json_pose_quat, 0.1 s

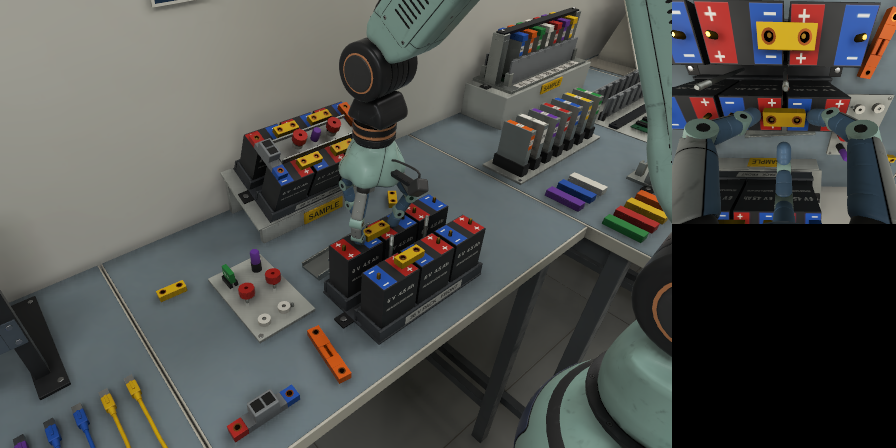R 398 8 119, 3 -1 -100, 55 84 1, 51, tips 0 -38 146, 32 20 146, -21 12 143. Base. Camera -11 444 584, 59 -52 -62, -67 -74 -1
{"arm": {"position": [0.398, 0.008, 0.119], "rotation": [0.014, 0.286, 0.958, 0.000], "gripper": 0.051, "thumb": [0.000, -0.038, 0.146], "index": [0.032, 0.020, 0.146], "middle": [-0.021, 0.012, 0.143]}, "base": [0.000, 0.000, 0.000]}

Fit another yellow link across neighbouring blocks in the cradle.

{"arm": {"gripper": 0.062, "thumb": [0.000, -0.040, 0.146], "index": [0.036, 0.022, 0.146], "middle": [-0.032, 0.019, 0.146]}}
